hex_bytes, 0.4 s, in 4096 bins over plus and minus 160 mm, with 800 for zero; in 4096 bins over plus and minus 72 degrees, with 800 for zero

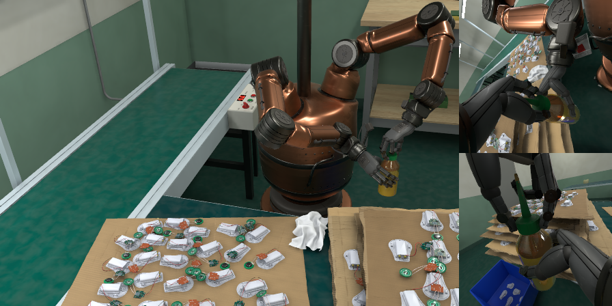R 465 923 1353, 85 52 -7, -9 1 -100, 47, tips 12 13 105, 17 70 106, 3 74 105, -11 77 102. L 454 849 1354, 0 100 1, 93 0 38, 28, tips 13 -18 105, 21 -58 106, 5 -59 106, -8 -34 56. Camera 1043, -4 51 86, 100 7 0

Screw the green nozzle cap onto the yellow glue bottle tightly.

8008008008008008009AC7F37F580C8008008008008008008007D4802800800800800800800E1184163A71D7DB8D57A87F48C17918008007E2
